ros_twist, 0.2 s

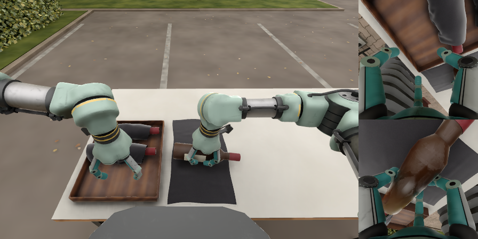R 436 -77 869, 0 7 -100, -100 2 1, 50, tips 0 -52 146, 15 17 143, -19 15 144. L 359 169 944, 0 1 -100, 100 0 0, 88, tips 0 52 147, 45 -26 146, -45 -26 147. Base. Head 0 45. Camera 109 1 1396, 70 0 -71, 0 -100 0

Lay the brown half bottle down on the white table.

right_twist: {linear: {x: -0.001, y: 0.001, z: -0.002}, angular: {x: 0.00, y: 0.00, z: 0.00}}
right_gripper: {position: 0.034}
right_thumb: {thumb_x: 0.000, thumb_y: 0.000, thumb_z: 0.000}
right_index: {index_x: 0.000, index_y: 0.000, index_z: 0.000}
right_middle: {middle_x: 0.000, middle_y: 0.000, middle_z: 0.000}
left_twist: {linear: {x: 0.000, y: 0.000, z: 0.000}, angular: {x: 0.00, y: 0.00, z: 0.00}}
left_gripper: {position: 0.088}
left_thumb: {thumb_x: 0.000, thumb_y: 0.000, thumb_z: 0.000}
left_index: {index_x: 0.000, index_y: 0.000, index_z: 0.000}
left_middle: {middle_x: 0.000, middle_y: 0.000, middle_z: 0.000}
cmd_vel: {linear: {x: 0.000, y: 0.000}, angular: {z: 0.00}}
head: {pan: 0.00, tilt: 0.00}
